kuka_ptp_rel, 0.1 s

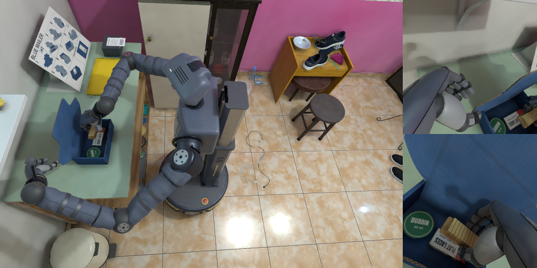R joints 80 24 -82 108 44 -90 79, 543 -17 117, 4 0 -100, 100 2 4, 31, tips 15 21 124, 21 67 125, 4 66 125, -13 63 122, -28 63 110. L joints 62 40 -28 79 85 -83 36, 627 209 237, -21 -69 -69, -98 14 17, 31, tips 15 -24 124, 21 -70 125, 4 -70 125, -12 -71 122, -27 -72 109. Torso joints 604. Base. Camera 88 562 1184, -8 -47 -88, -100 1 8

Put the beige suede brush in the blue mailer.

R: PTP_REL {A1 -1.13, A2 -0.03, A3 -0.73, A4 -0.68, A5 -1.29, A6 1.25, A7 -0.14}
R: GRIP(16.4)
L: PTP_REL {A1 0.01, A2 -0.02, A3 0.00, A4 -0.13, A5 0.01, A6 0.00, A7 -0.09}
